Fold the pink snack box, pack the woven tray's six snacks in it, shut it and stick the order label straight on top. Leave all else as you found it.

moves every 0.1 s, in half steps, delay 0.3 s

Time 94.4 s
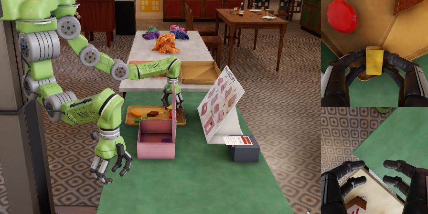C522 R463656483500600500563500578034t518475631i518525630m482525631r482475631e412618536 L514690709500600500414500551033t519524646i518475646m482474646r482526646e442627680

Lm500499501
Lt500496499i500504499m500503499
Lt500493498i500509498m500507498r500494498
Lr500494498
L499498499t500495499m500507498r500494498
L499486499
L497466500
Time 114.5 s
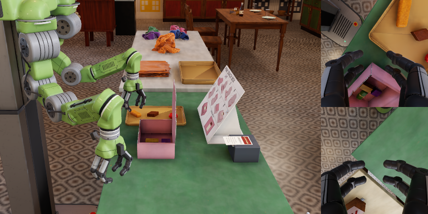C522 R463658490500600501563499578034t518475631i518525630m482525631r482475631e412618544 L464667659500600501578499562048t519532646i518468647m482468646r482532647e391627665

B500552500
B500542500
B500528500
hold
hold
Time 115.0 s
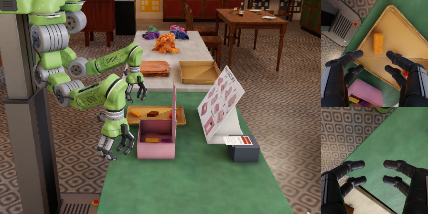C522 R462656520500600499563500578034t518475631i518525630m482525631r482475631e411618570 L464668689500600500578500562048t519532646i518468647m482468646r482532647e390627692

hold
L498540487500498500500 B500501500
L498578490500496500500
L497566497
hold
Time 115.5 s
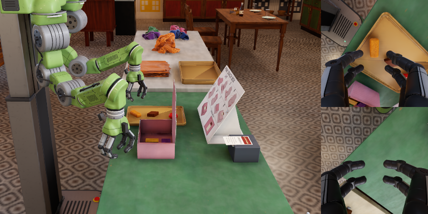C522 R462657520500600501563499578034t518475631i518525630m482525631r482475631e411618573 L464670689500600501578500563048t519532646i518468647m482468646r482532647e390629695

hold
hold
hold
hold
L500502503
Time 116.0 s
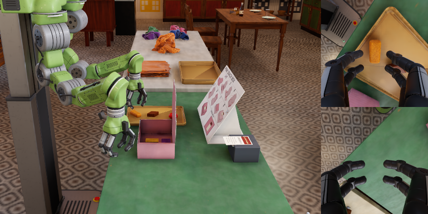C522 R462656522500600500563500578034t518475631i518525630m482525631r482475631e411618574 L463678689500600500577500564048t519532646i518468647m482468646r482532647e389633695

L501502501
hold
hold
hold
L497520506t500499500i500503500m500502500r500497500
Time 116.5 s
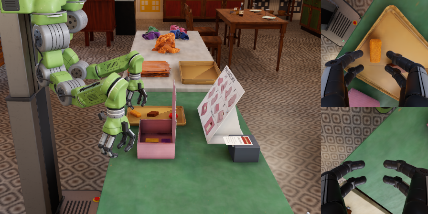C522 R462656522500600500563500578034t518475631i518525630m482525631r482475631e411618574 L464678688500600500577500564048t519532646i518468647m482468646r482532647e389634695

L496542510t500496500i500507499m500507499r500493499
L496552510499500499500t500499500i500502500m500502500r500498500
L497548506i500499500m500499500r500501500
L499536501
L497524500
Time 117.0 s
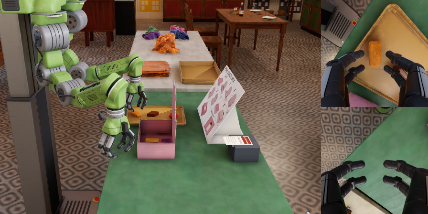C522 R462657521500600500563500578034t518475631i518525630m482525631r482475631e411618574 L464685690500600500577500564041t519530646i518472646m482472646r482528646e388637695

L499512501
Li500499500
hold
hold
Lt500496500i500505500m500504500r500495500
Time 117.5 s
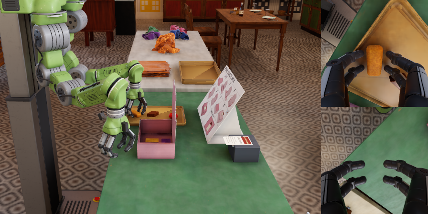C522 R462657522500600500563500578034t518475631i518525630m482525631r482475631e411618574 L464691690500600500577500564045t519531646i518469646m482469646r482531646e387639695

hold
Lt500496500i500505500m500504500r500495500
Lt500496500i500505500m500504500r500495500
Lt500496500i500505500m500504500r500495500
Lt500496500i500505500m500504500r500495500
Lt500496500i500499500m500504500r500499500
Lt500499500i500502499m500501500r500498499
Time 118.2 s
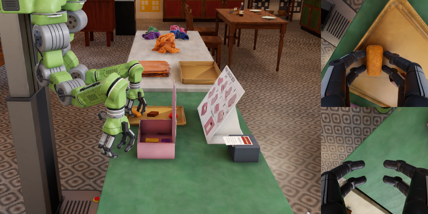C522 R462657522500600500563500578034t518475631i518525630m482525631r482475631e411618574 L464691690500600500577500564033t519525646i518476647m482475646r482524647e387639695

Lt500497499i500508498m500506499r500493498
hold
L497492500t500496499i500508498m500506498r500493498
L497478500
L499452501i500506499
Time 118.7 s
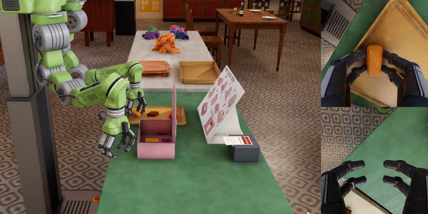C522 R462657522500600500563500578034t518475631i518525630m482525631r482475631e411618574 L464691690500600500577500564029t519523646i518478646m482477646r482522646e387639695

L499422501m500504499
L499400501r500494499
L500392500
L500416500
Re500502500 L499456501e506464500
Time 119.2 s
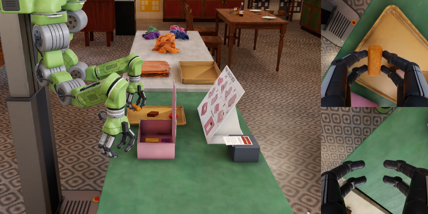C522 R462657522500600500563500578034t518475631i518525630m482525631r482475631e411618574 L463677690501600500577499564027t519522646i518479647m482478646r482521646e388633695

hold
L499498501
hold
B500497500
B500487500
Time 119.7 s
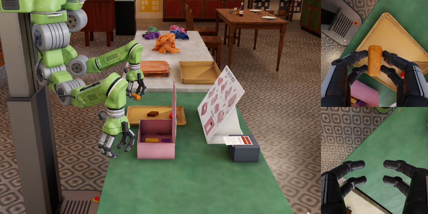C522 R462657522500600500563500578034t518475631i518525630m482525631r482475631e411618574 L464666690500600500577500564027t519522646i518479647m482478646r482520646e390626695

B501474500
B501461500
B502452500
B502446499
B502446499
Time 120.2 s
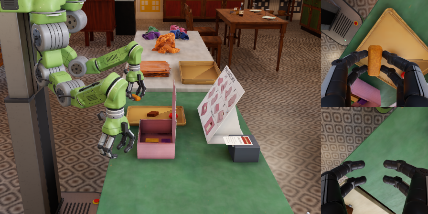C522 R463656514500600499563500578034t518475631i518525630m482525631r482475631e412618565 L464666682500600499577500564027t519522646i518479647m482478646r482520646e390626686

B501451500
B501460500
B501471500
B500485500
hold
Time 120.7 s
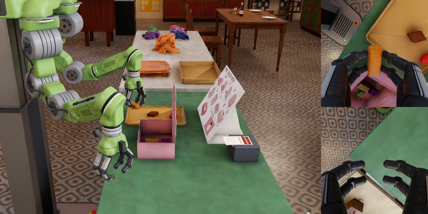C522 R464657486500600501563499577034t518475631i518525630m482525631r482475631e413618539 L465665654500600501577499564026t519522646i518479647m482478646r482520646e392626660

hold
hold
hold
hold
hold
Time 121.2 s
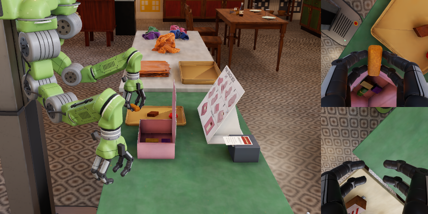C522 R464656484500600500563500578034t518475631i518525630m482525631r482475631e413618535 L465666652500600500577500564026t519522646i518479647m482478646r482520646e392626656

hold
hold
hold
L545500487500510500500
L592500469500518500500
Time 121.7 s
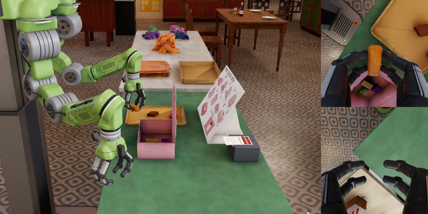C522 R464657483500600500563500577034t518475631i518525630m482525631r482475631e413618535 L465666651500600500577500564026t519522646i518479647m482478646r482520646e392626656

L620500457500524500500
L614500451499526499500
L581500437499542499500
L543500422498558496500
L517500420498568496500
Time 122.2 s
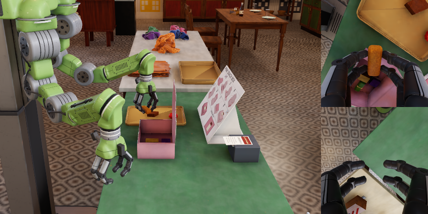C522 R464657483500600500563500578034t518475631i518525630m482525631r482475631e413618535 L487666643499600500586501551026t519522646i518479647m482478646r482520646e413624653

L506500429497566497500
L503500456499544499500
hold
hold
L497498503499500499500
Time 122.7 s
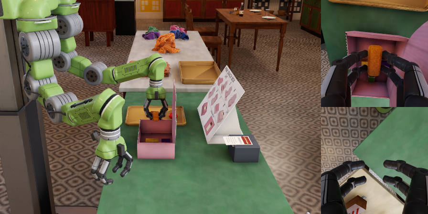C522 R464656483500600500563500577034t518475631i518525630m482525631r482475631e413618535 L493667625499600500600501503026t519522646i518479647m482478646r482520646e422622647

L496504502
L496538502
L497574503
L496594504
L499592504499498499500
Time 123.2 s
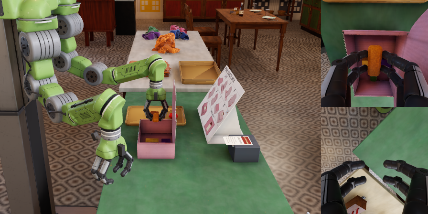C522 R464656483500600500563500578034t518475631i518525630m482525631r482475631e413618535 L493670625500600500600500502026t519522646i518479647m482478646r482520646e421624647

L496570504
L497540503
L496520502
L499512501
L499506501
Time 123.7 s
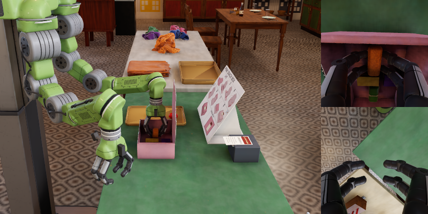C522 R464657483500600500563500578034t518475631i518525630m482525631r482475631e413618535 L493689626500600500600500503026t519522646i518479647m482478646r482520646e419632648

hold
hold
hold
hold
Le504482498
hold
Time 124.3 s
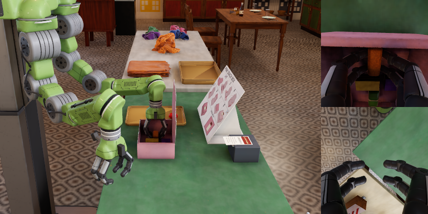C522 R464657483500600500563500578034t518475631i518525630m482525631r482475631e413618535 L493691626500600499600500503026t519522646i518479647m482478646r482520646e419633648

hold
Lt500498500i500503499m500502500r500498500
Lt500501500i500501500m500501500r500499500
Li500499500m500499500r500501500
Lt500502500i500498500m500498500r500502500
Lt500502500i500497500m500497500r500502500
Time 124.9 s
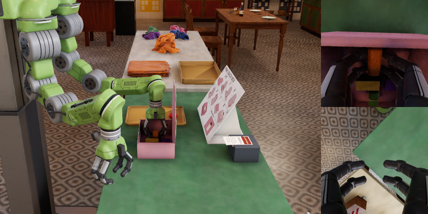C522 R464657483500600500563500577034t518475631i518525630m482525631r482475631e413618535 L493691626500600499600500503027t519522646i518479647m482478646r482521647e419631648

Lt500503500i500497500m500497500r500503500
Lt500508500i500490500m500491500r500509500
Lt500513500i500486500m500486500r500514500
Lt500515500i500483500m500484500r500517500
Lm500489500
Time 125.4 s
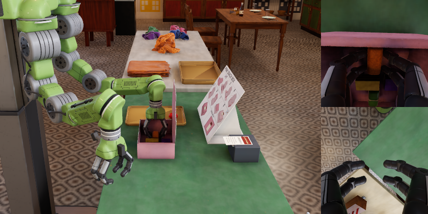C522 R464657483500600500563500578034t518475631i518525630m482525631r482475631e413618535 L493691626500600499600500503037t519527646i518474647m482473646r482526647e419631648

hold
hold
hold
hold
L499496501
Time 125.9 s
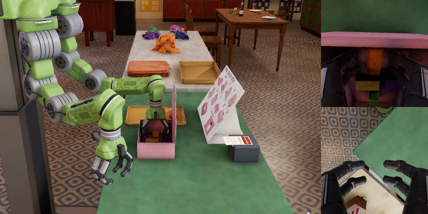C522 R464657483500600500563500578034t518475631i518525630m482525631r482475631e413618535 L493691626500600499600500503069t519542647i518458647m482458646r482542647e419631648

L499490501
L499460501
L497410503
L498388511500492500500
L495402526499476501500
L493440548496456502500
L494472568494436500500
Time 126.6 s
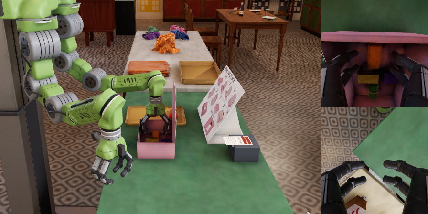C522 R464657483500600500563500578034t518475631i518525630m482525631r482475631e413618535 L493679626501600499600499503069t519542647i518457647m482458646r482542647e419627648

L491494580494424500500
L491500582494422497500
L494500582494422497500
L494500582496422496500
L495500581497422497500
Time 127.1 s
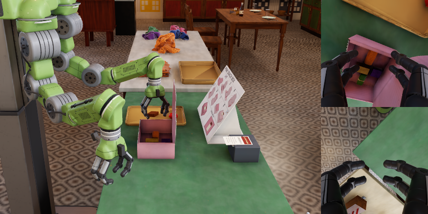C522 R464657483500600500563500578034t518475631i518525630m482525631r482475631e413618535 L492668640503600496586500550069t519542646i518457647m482458646r482542647e416627654

L494500579498422496500
L498498581498422493500
L507500580498422493500
L529502580500424494500
L560508576503428494500
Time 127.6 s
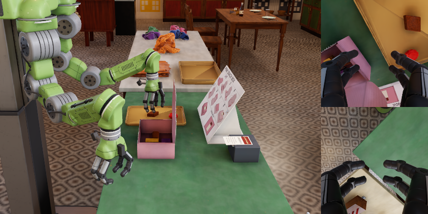C522 R464657483500600500563500577034t518475631i518525630m482525631r482475631e413618535 L491668661510599496533500594069t519542646i518457647m482458646r482542647e412632659

L589518569503434494500
L607530562503442494500
L589528545503458494500
L547514523501478496500
hold
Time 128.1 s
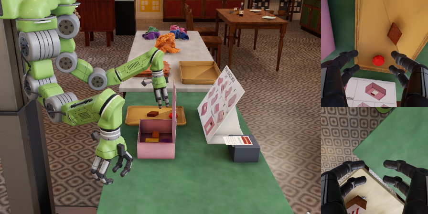C522 R464656483500600500563500578034t518475631i518525630m482525631r482475631e413618535 L505671680515599504470501595069t519542646i518457647m482458646r482542647e427633664

hold
hold
hold
hold
L501502499
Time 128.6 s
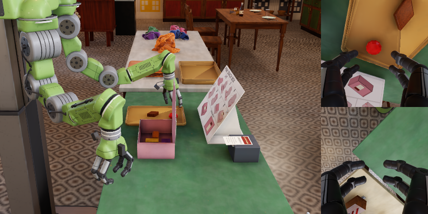C522 R464656483500600500563500577034t518475631i518525630m482525631r482475631e413618535 L514674685516599507456501590069t519542646i518457647m482458646r482542647e431632665

hold
hold
hold
L499534501t500495500i500505500m500505500r500495500
L501568501
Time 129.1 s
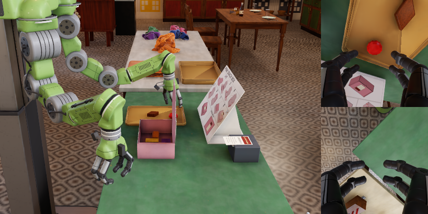C522 R464657483500600500563500578034t518475631i518525630m482525631r482475631e413618535 L515675685516599507457500590069t519542646i518457647m482458646r482542647e431632665

L500574500t500495500m500505500r500495500
L500554500t500495500i500505500m500505500r500495500
L499538501t500495500i500505500m500505500r500495500
L497524500t500495500i500505500m500505500r500495500
L497512500t500495500i500505500m500505500r500495500
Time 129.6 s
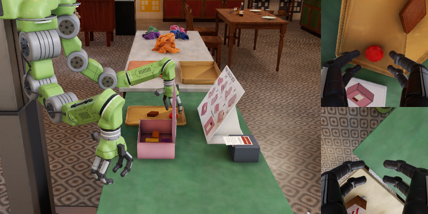C522 R464656483500600500563500577034t518475631i518525630m482525631r482475631e413618535 L515686685515599507457500590059t519537647i518462647m482462646r482538647e430635665

Lt500495500i500506500m500505500r500495500
Lt500495500m500505500r500495500
Lt500495500i500505500m500505500r500494500
Lt500495500i500506500m500505500r500494500
L497502503t500495500m500505500r500494500
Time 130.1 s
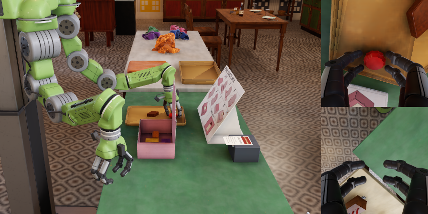C522 R464656483500600500563500577034t518475631i518525630m482525631r482475631e413618535 L515691684516599507457501590045t519529647i518468647m482469646r482531647e430636665

Lt500495500i500506500m500505500r500494500
L497500503t500499500i500506500m500499500r500494500
L497490503t500501500i500506500m500499500r500499500
L499470501t500498499i500503499m500503499r500496498
L499426501t500494498i500507498m500509498r500491497
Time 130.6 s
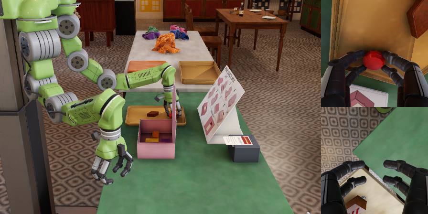C522 R464657483500600500563500578034t518475631i518525630m482525631r482475631e413618535 L515691684516599507457501590033t519523647i518473647m482474647r482523647e430636665

L493392499t500495499i500505498m500507499r500493498
L466400484500504500500i500506498
L432430467500506500500t500496499i500506498m500507498r500493498
L404460454500508503500i500507498
L395476440500508503500t500495499m500507498r500492498
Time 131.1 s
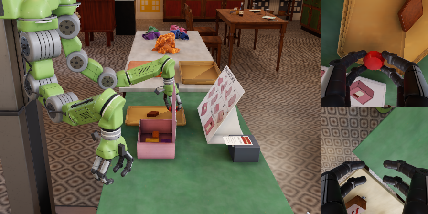C522 R464656483500600500563500578034t518475631i518525630m482525631r482475631e413618535 L514675684517598507457501590030t519522646i518475647m482475647r482522647e429633665

L417490413500514503500
L448496388500518503500
L479500373499520501500
L497502371499522501500
L519500372499522501500
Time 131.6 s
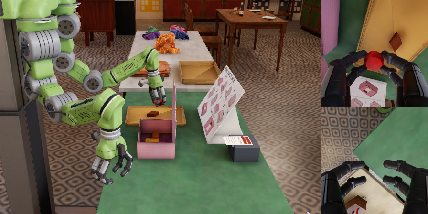C522 R464656483500600500563500577034t518475631i518525630m482525631r482475631e413618535 L493667668517598506466500594028t519521646i518476646m482476646r482521647e411636658

L536498374499520501500
L550498380497520500500
L557498384497520500500
L547496380497520500500
L530496383499520499500
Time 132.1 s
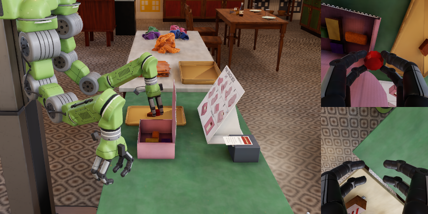C522 R464657483500600500563500578034t518475631i518525630m482525631r482475631e413618535 L497667635517598504483499598027t519520646i518477646m482476646r482520646e419635649

L512496423497514497500
L503496470
hold
Lt500498499i500503499m500504499r500496499
hold
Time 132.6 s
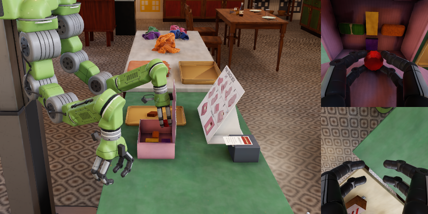C522 R464657483500600500563500578034t518475631i518525630m482525631r482475631e413618535 L505667610517599501497499600027t519520646i518477646m482476646r482520646e428631639

hold
hold
hold
L497496503
hold
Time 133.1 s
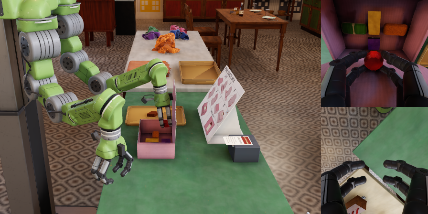C522 R464657483500600500563500578034t518475631i518525630m482525631r482475631e413618535 L506667610517598500497501600027t519520646i518477646m482476646r482520647e428631640

L497498503
Le497478500
hold
hold
L496526502500500500500
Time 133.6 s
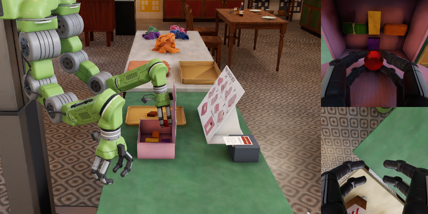C522 R464657483500600500563500577034t518475631i518525630m482525631r482475631e413618535 L505667610518598500497501600028t519520646i518476646m482476646r482520647e428631640

L497552500
L497568500
L499562501i500505499m500505499r500495498
L497550503t500497499m500506499r500494498
L499534501i500506499
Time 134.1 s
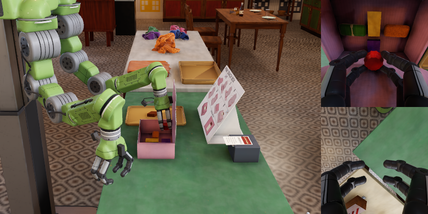C522 R464657483500600500563500577034t518475631i518525630m482525631r482475631e413618535 L505674610517599500498500600028t519520646i518476646m482476646r482520647e426634640

L499520501
L499512501t500498499i500503499m500504499r500496499
hold
L497500503
hold
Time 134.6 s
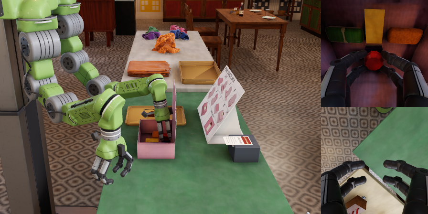C522 R464657483500600500563500578034t518475631i518525630m482525631r482475631e413618535 L505684610517599500497500600027t519520646i518477646m482476646r482520646e425637641

hold
Le503484500
hold
Lt500499500i500502500m500502500r500498500
Lt500501500i500501500m500501500r500499500
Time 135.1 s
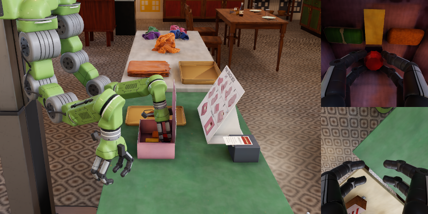C522 R464657483500600500563500578034t518475631i518525630m482525631r482475631e413618535 L505685610517598500497500600028t519520646i518477646m482476646r482520646e425636641

Li500499500m500499500r500501500
Lt500502500i500498500m500498500r500502500
Lt500502500i500497500m500497500r500502500
Lt500503500i500497500m500497500r500503500
Lt500509500i500492500m500492500r500510500
Lt500512500i500489500m500489500r500513500
